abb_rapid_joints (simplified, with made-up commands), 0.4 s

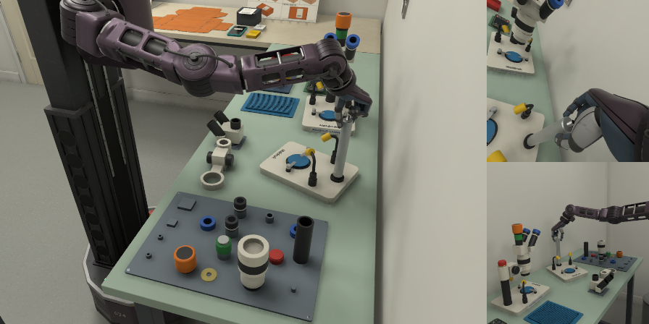R joints 76 14 -52 42 71 -67 -28, 683 -76 190, 0 -1 -100, 70 71 0, 17, tips 11 18 104, 15 58 106, 5 37 59, -8 34 53, -18 34 48. Torso joints 693. Base. Camera 672 -918 651, -23 78 -59, 96 28 0
MoveAbsJ [75.5,14.2,-52.5,41.5,71.2,-67.0,-27.9], v10, fine, tool0;
g_MoveTo 17.0;
Set_thumb [11.3,18.1,104.1];
Set_index [15.5,58.0,105.5];
Set_middle [5.3,37.3,59.3];
Set_ring [-8.0,33.7,53.0];
Set_little [-18.1,33.6,48.1];
Set_torso [692.9];
Set_base [0.0,0.0,0.0];

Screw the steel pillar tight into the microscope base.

MoveAbsJ [75.5,14.1,-52.5,41.5,71.1,-67.0,-27.9], v10, fine, tool0;
g_MoveTo 0.0;
Set_thumb [3.2,31.4,103.7];
Set_index [23.3,44.9,103.7];
Set_middle [5.3,37.2,58.9];
Set_ring [-8.0,33.8,52.4];
Set_little [-17.8,33.6,47.8];
Set_base [-0.1,0.1,0.0];
